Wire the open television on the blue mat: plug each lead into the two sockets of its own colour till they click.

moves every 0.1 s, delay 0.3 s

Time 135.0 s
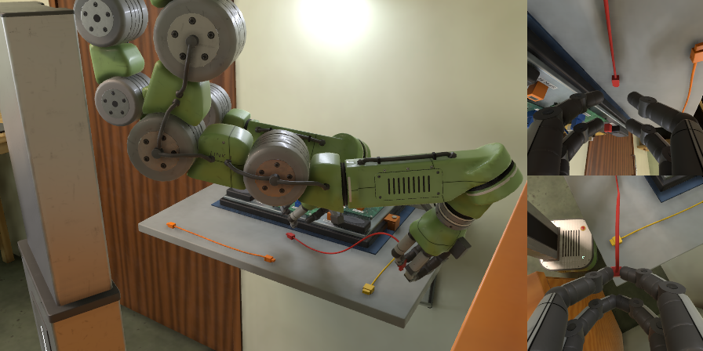C522 R568625447475589539585500553004t519492645i518512646m482505645r482496645e506569430 L522635519467579552415499447026t518521647i518479647m482479647r482521647e470566505

hold
L497503502503499501500
L494511507507498504500
L492517510510497506500
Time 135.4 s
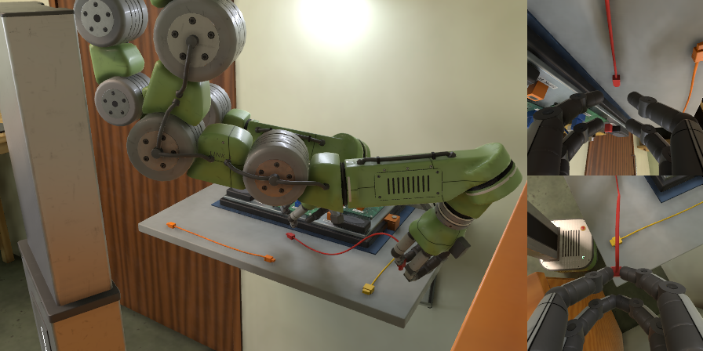C522 R568625447475589539585500553004t519492645i518512646m482505645r482496645e506569431 L522635520467579552415499447026t518521647i518479647m482479647r482521647e470566505

L493519510512496507500
L494517508510497506500
L495514505507498504500
L495512504504499502500
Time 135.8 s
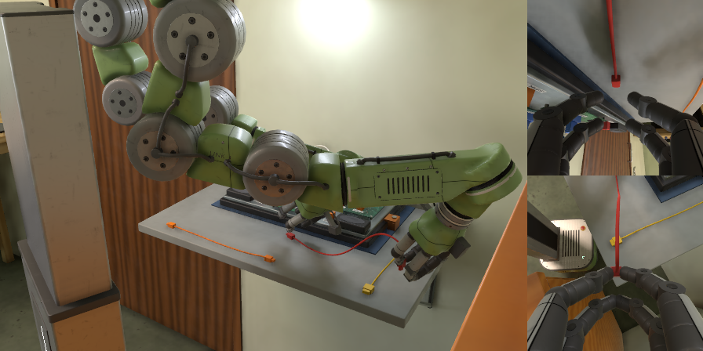C522 R568625447475589539585500553004t519492645i518512646m482505645r482496645e506569430 L520640523460570559417500444026t518521647i518479647m482479647r482521647e474568504

L496508502
L497504501
hold
hold
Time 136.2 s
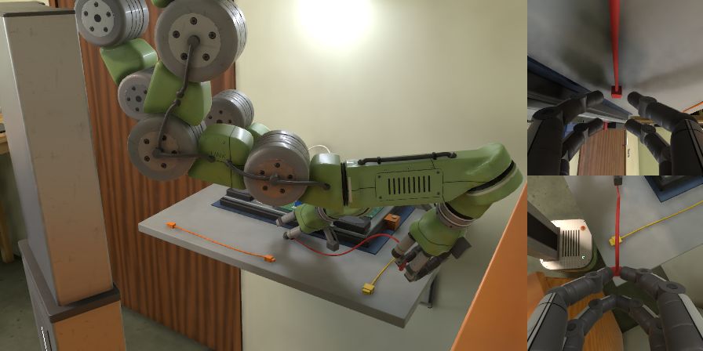C522 R568625447475589539585500553004t519492645i518512646m482505645r482496645e506569431 L518646526454561564419500441026t518521647i518479647m482479647r482521647e482569501

hold
L500499500500500501500t500497500i500503500m500503500r500497500
L500499500t500494500i500505500m500505500r500495500e503502500
Lr500495500e500504501
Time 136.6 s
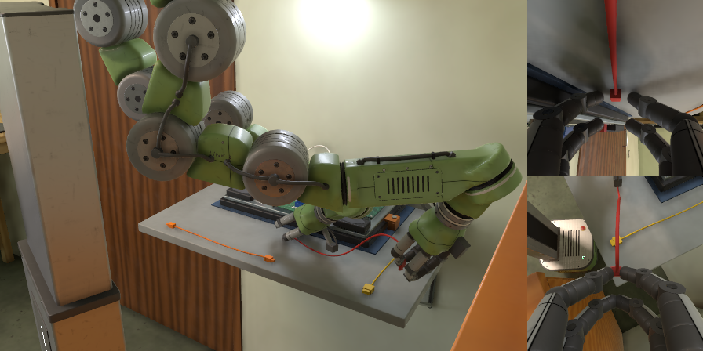C522 R568625447475589539585500553004t519492645i518512646m482505645r482496645e506569431 L518647526454562564419501442026t518521647i518479647m482479647r482521647e482570501

L498500500t500494500i500505500m500505500r500495500
Lt500494500i500505500m500505500r500495500
Rt500538471i500445443 Lt500494500i500505500m500505500r500495500
Lt500494500i500505500m500505500r500495500
